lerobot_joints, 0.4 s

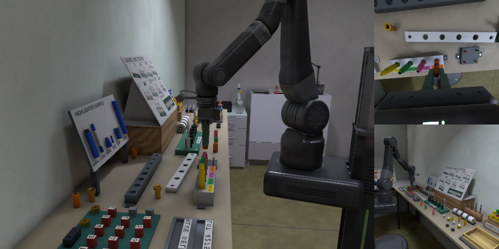R joints -42 21 111 0 48 27, 360 180 142, 0 0 -100, 25 -97 0, 14. Torso joints 443. Base. Camera 54 1136 437, 35 -91 -23, -93 -36 0
{"j1.pos": -41.7, "j2.pos": 21.0, "j3.pos": 110.8, "j4.pos": -0.1, "j5.pos": 48.2, "j6.pos": 27.4, "grip.pos": 12, "t1.pos": 443.0, "forward.pos": 0.0, "left.pos": 0.0, "turn_left.pos": 0.0}

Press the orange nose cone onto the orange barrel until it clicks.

{"j1.pos": -41.6, "j2.pos": 23.9, "j3.pos": 112.2, "j4.pos": -0.1, "j5.pos": 43.8, "j6.pos": 27.3, "grip.pos": 0, "t1.pos": 443.0, "forward.pos": -0.1, "left.pos": 0.2, "turn_left.pos": 0.0}
